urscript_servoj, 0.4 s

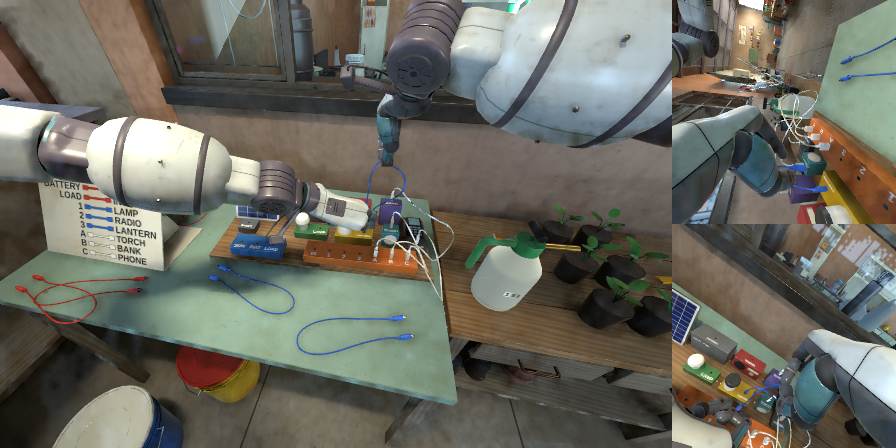R joints 127 36 -84 110 64 -87 74, 743 -28 329, 0 0 -100, 100 0 0, 0, tips 24 48 134, 28 64 136, 9 55 80. L joints 134 48 -121 118 58 -7 -23, 716 18 174, 69 -26 -68, 25 96 -11, 11, tips 21 -36 153, 23 -81 155, 9 -54 93. Torso joints 406. Base. Camera 230 12 585, 75 10 -66, 14 -99 0
servoj([2.2250, 0.6250, -1.4679, 1.9246, 1.1139, -1.5267, 1.2863]) # right
rq_move(255) # right
set_thumb([0.024, 0.048, 0.134]) # right
set_index([0.028, 0.064, 0.136]) # right
set_middle([0.009, 0.055, 0.080]) # right
servoj([2.3400, 0.8388, -2.1104, 2.0544, 1.0200, -0.1273, -0.4008]) # left
rq_move(230) # left
set_thumb([0.021, -0.036, 0.153]) # left
set_index([0.023, -0.081, 0.155]) # left
set_middle([0.009, -0.054, 0.093]) # left
set_torso([0.406])
set_base([0.000, 0.000, 0.0000])

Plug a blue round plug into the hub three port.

servoj([2.2242, 0.6259, -1.4676, 1.9243, 1.1140, -1.5254, 1.2855]) # right
set_thumb([0.025, 0.053, 0.131]) # right
set_index([0.029, 0.061, 0.134]) # right
servoj([2.2436, 0.8279, -2.0237, 2.0187, 0.9372, -0.1634, -0.4001]) # left
rq_move(231) # left
set_thumb([0.021, -0.035, 0.153]) # left
set_middle([0.008, -0.055, 0.093]) # left
set_base([0.000, 0.000, 0.0001])
